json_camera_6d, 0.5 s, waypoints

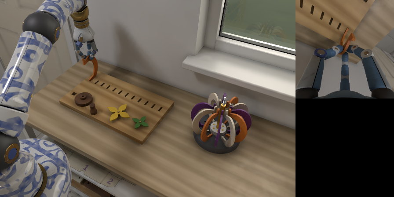R -261 -189 1203, 3 72 69, -85 -34 40, 9, tips 0 -13 147, 10 6 147, -10 7 147. Base. Camera 816, -2 -73 -68
{"arm": {"position": [-0.261, -0.189, 1.203], "rotation": [-0.527, 0.597, -0.605, -0.849, -0.343, 0.401], "gripper": 0.009, "thumb": [0.000, -0.013, 0.147], "index": [0.010, 0.006, 0.147], "middle": [-0.010, 0.007, 0.147]}, "base": [0.000, 0.000, 0.000]}

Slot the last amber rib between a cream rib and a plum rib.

{"arm": {"position": [-0.262, -0.223, 1.173], "rotation": [-0.521, 0.600, -0.607, -0.853, -0.340, 0.396], "gripper": 0.011, "thumb": [0.000, 0.009, 0.134], "index": [-0.015, -0.009, 0.129], "middle": [0.014, -0.009, 0.129]}, "base": [0.000, 0.000, 0.000]}
